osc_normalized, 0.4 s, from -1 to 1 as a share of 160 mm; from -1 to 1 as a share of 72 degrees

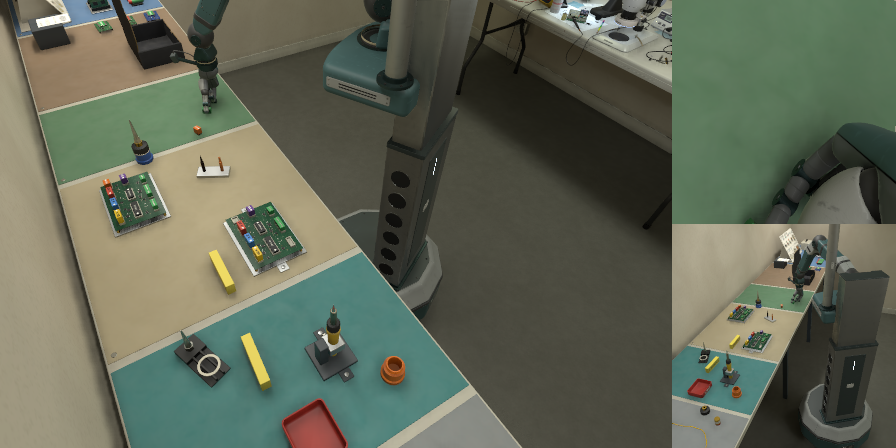R 563 209 2, -32 51 -80, 43 -68 -60, 9, tips 18 14 125, 20 37 109, 6 40 64. Base. Camera -426 1075 849, 33 -57 -75, -86 -51 1

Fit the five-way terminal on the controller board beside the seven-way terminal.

[0.034, 0.024, 0.001, -0.001, 0.001, 0.333, 1.00, 0.000, 0.000, 0.000, 0.000, 0.000, 0.000, 0.000, 0.000, 0.000, 0.000, 0.000, 0.000]
